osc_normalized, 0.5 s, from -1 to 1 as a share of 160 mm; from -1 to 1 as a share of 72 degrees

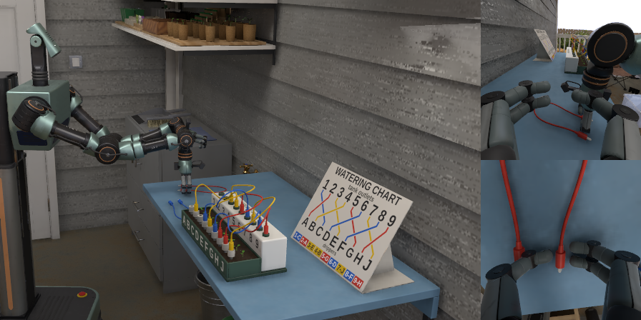R 655 -93 -1, 0 0 -100, 18 -98 0, 22, tips 0 -20 129, 12 19 130, -12 20 130. L 699 10 176, 41 -90 -14, -91 -42 0, 28, tips 0 23 130, 12 -22 131, -12 -22 131. Base. Camera 793 -2464 842, 4 96 -28, 100 -3 2

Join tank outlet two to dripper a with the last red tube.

[0.001, -0.004, -0.009, 0.000, 0.000, 0.000, 0.84, 0.000, 0.037, 0.002, 0.000, -0.044, 0.000, 0.000, -0.056, 0.000, 0.000, 0.000, 0.000, 0.000, 0.000, 0.000, 0.55, 0.000, 0.000, 0.000, 0.000, 0.000, 0.000, 0.000, 0.000, 0.000, 0.000, 0.000, 0.000]
